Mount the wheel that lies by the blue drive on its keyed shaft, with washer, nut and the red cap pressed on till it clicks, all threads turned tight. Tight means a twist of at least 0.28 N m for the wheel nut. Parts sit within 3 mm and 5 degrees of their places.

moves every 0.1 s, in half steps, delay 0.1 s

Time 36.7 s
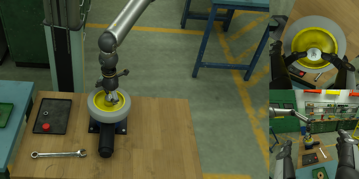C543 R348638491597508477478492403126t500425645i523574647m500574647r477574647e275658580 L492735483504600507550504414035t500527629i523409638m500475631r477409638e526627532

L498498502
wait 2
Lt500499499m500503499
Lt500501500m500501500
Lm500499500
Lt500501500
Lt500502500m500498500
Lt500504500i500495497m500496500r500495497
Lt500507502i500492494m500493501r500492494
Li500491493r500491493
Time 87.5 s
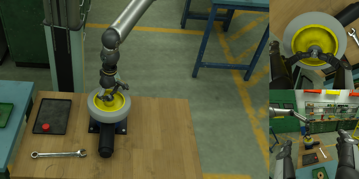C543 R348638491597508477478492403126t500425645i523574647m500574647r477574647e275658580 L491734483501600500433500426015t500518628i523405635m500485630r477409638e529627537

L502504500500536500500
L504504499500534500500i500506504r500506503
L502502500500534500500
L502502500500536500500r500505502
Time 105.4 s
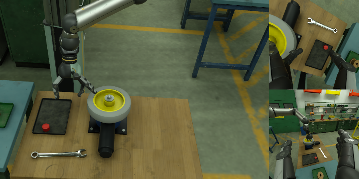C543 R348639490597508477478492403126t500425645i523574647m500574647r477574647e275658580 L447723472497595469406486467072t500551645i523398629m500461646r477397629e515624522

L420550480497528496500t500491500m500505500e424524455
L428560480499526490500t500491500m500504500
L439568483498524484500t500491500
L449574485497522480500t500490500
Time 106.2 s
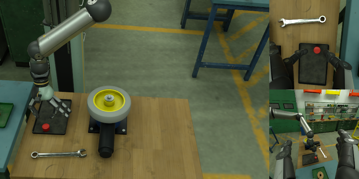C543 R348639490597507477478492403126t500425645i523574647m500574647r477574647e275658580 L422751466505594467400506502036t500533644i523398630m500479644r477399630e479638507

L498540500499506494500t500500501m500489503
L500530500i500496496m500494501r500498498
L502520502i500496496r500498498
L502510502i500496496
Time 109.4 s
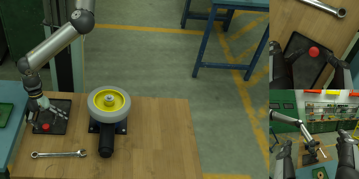C543 R348639491597508477478492403126t500425645i523574647m500574647r477574647e275658580 L420769469518594472410505457045t500532645i523402633m500469646r477399631e463655510

L502506502i500496496
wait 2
Lt500498500i500495495m500502500r500498498
Lt500494500m500505500
hold
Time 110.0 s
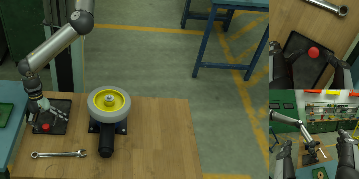C543 R348639491597507477478492403126t500425645i523574647m500574647r477574647e275658580 L420770469518594472410505457044t500532645i523403634m500470646r477399631e462656510

Lt500494500m500505500
Lt500494500m500505500
Lt500494500m500505500
Lt500494500m500505500
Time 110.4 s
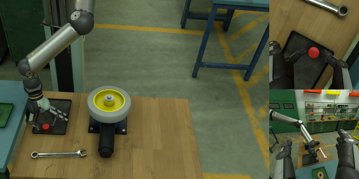C543 R348639491597507477478492403126t500425645i523574647m500574647r477574647e275658580 L420770469518594472410505457032t500526645i523402633m500475646r477400631e462656510

Lt500499500m500501500
Lt500490496i500497497m500516494r500499499
Lt500480491i500499500m500531486r500502502
Lt500472486i500503502m500541477r500505504
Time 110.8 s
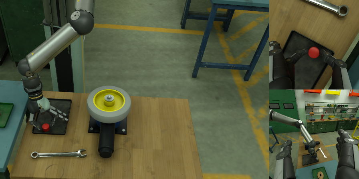C543 R348639491597507477478492403126t500425645i523574647m500574647r477574647e275658580 L420770469518594472410505457026t500522645i523403634m500478646r477400632e462656510

L502492502t500473487i500505504m500539479r500507505
L502484502i500506505m500539479r500507505
L502476502i500507505r500507505
L503472504i500505503r500507504
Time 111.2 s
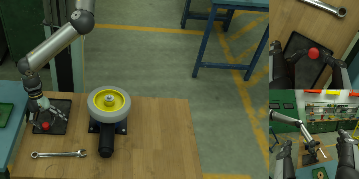C543 R348639491597507477478492403126t500425645i523574647m500574647r477574647e275658580 L420768469518594472410505458023t500520644i523407637m500479646r477408637e463655510

L503472504i500503502r500507504
L500472502i500504502r500506503
L500478502i500505503r500506503
L502486502i500504502r500506503
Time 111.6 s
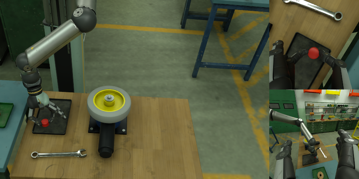C543 R348639491597507477478492403126t500425645i523574647m500574647r477574647e275658580 L419762469518594472410505458023t500520644i523413641m500479646r477415642e465652509

Li500504502r500506503
hold
Li500503502
Li500503502
L505492503
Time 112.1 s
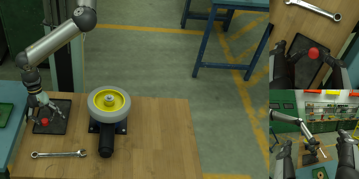C543 R348639491597507477478492403126t500425645i523574647m500574647r477574647e275658580 L420762469518594472410505457023t500520644i523418644m500479646r477422645e465651508

L515466506i500501500
L530438510
L543418514
L555412516i500501500e562442497
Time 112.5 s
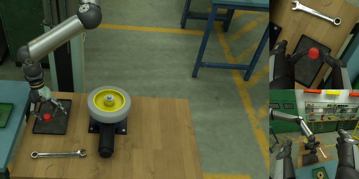C543 R348639491597507477478492403126t500425645i523574647m500574647r477574647e275658580 L424753470518594472410505458023t500520644i523420644m500479646r477422645e471647508

L567412516502502500500e567424500
L574420519503506504500i500503501e585438516
L580426522502510512500e623458540
L587436525501516518500e643466564
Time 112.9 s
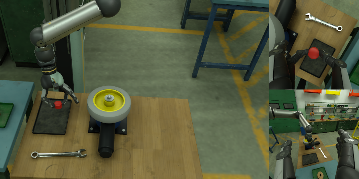C543 R348639491597507477478492403126t500425645i523574647m500574647r477574647e275658580 L438734472515595471408503461023t500520644i523422645m500479646r477422645e488633509

L595444526499518518500
L597454526500516514500
L599462526502516502500
L599468526502514490500
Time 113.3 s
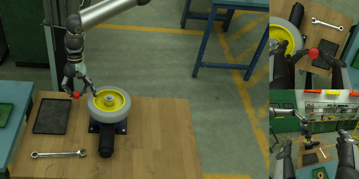C543 R349638491597508477478492403126t500425645i523574647m500574647r477574647e275659580 L459722476501595469404492473023t500520644i523422645m500479646r477422645e518626525

L593482525502512484500
L586492522500510486500
L580500520499510490500
L570506520499508492500
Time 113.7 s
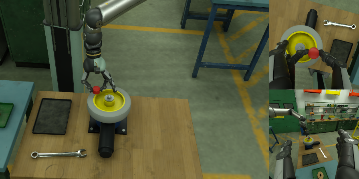C543 R348639490597508477478492403126t500425645i523574647m500574647r477574647e275659580 L479719480508595469402502482023t500520644i523422645m500479646r477422645e531625539

L555512516499506496500
L540514510
L523514507
L509510505
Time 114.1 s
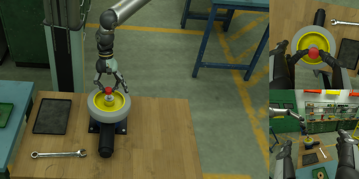C543 R348638491597508477478492403126t500425645i523574647m500574647r477574647e275659580 L491721483509594468401505485023t500520644i523422645m500479646r477422645e538626549

L503506504500500498500
hold
hold
L500498502
